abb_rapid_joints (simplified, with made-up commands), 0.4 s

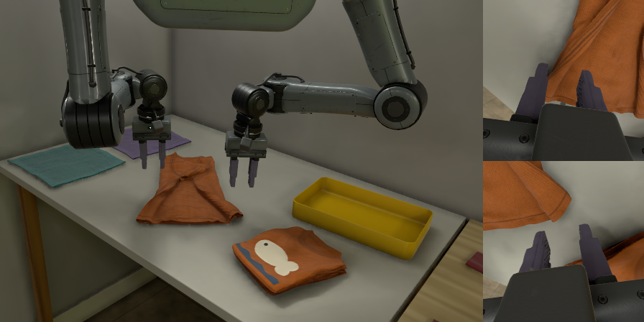R joints -23 28 -42 124 -63 -84 117, 102 -94 114, 0 4 -100, -8 -100 -4, 36. L joints -25 -2 -8 116 -69 -94 71, 229 117 114, 0 -2 -100, -7 -100 2, 35. Torso joints 615. Base. Camera -877 160 612, 89 -23 -40, -22 -97 6
T_ROB_R: MoveAbsJ [-22.6,27.7,-41.8,124.1,-63.2,-84.5,116.6], v10, fine, tool0;
T_ROB_R: g_MoveTo 35.8;
T_ROB_L: MoveAbsJ [-24.7,-1.9,-8.1,116.1,-68.8,-94.1,71.3], v10, fine, tool0;
T_ROB_L: g_MoveTo 35.3;
Set_torso [615.4];
Set_base [0.0,0.0,0.0];

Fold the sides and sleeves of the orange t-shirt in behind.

T_ROB_R: MoveAbsJ [-22.7,27.6,-41.8,124.2,-63.3,-84.6,116.6], v10, fine, tool0;
T_ROB_L: MoveAbsJ [-32.4,6.9,-8.9,122.2,-67.8,-87.1,65.0], v150, fine, tool0;
